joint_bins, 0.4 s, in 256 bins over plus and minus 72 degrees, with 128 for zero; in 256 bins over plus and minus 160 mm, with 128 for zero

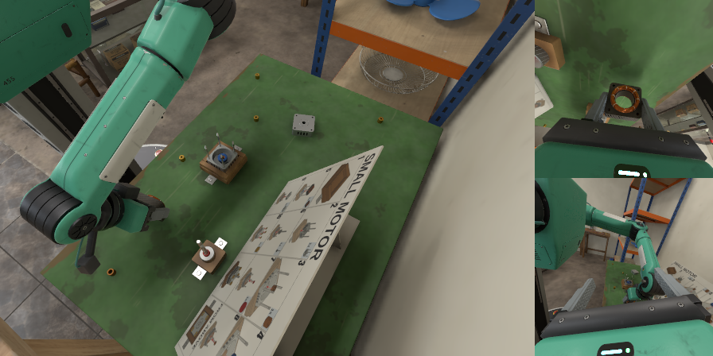R joints -26 49 44 133 -37 75 -82, 323 -310 329, 14 99 -7, 90 -10 42, 110. L joints 90 -12 -111 80 -81 96 11, 453 -106 70, -8 45 -89, -99 -17 0, 58. Torso joints 637. Base. Camera 795 -177 617, -27 42 -87, 84 54 0

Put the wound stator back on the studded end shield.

128 128 128 128 128 128 128 255 133 161 141 163 118 102 126 111 128 128 128 128
